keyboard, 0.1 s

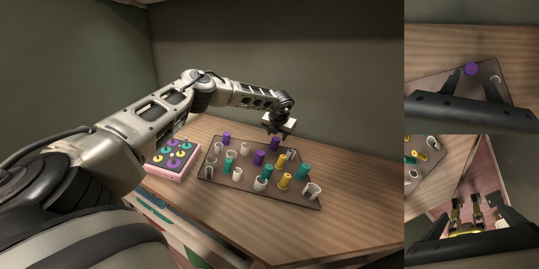R 283 165 23, 0 100 0, 72 0 -70, 110. L 330 335 495, 37 86 36, 69 0 -72, 52. Base. Head 44 34. Camera 435, 0 56 83, 100 0 0

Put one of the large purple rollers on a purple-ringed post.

L> d3 f7 w4
